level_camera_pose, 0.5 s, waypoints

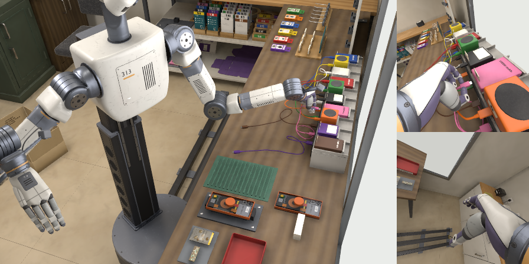R -456 865 685, 0 100 0, 67 0 -74, 96, tips 15 -12 123, 21 106 124, 4 106 125, -13 107 122, -28 104 102. L 429 1143 1400, 36 93 -9, -35 5 -94, 3, tips 18 -34 106, 18 -58 108, 7 -45 64, -10 -42 57, -22 -41 51. Base. Camera 1237, -4 66 75, 100 6 0
R386716421500600500567500426096t500500500i500500500m500500500r500500500l500500500 L607786600536593491465505406003t500500500i500500500m500500500r500500500l500500500 B500500500

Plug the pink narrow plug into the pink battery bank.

L610786599537593493467506406000t500496498i501505497m500500499r500499500
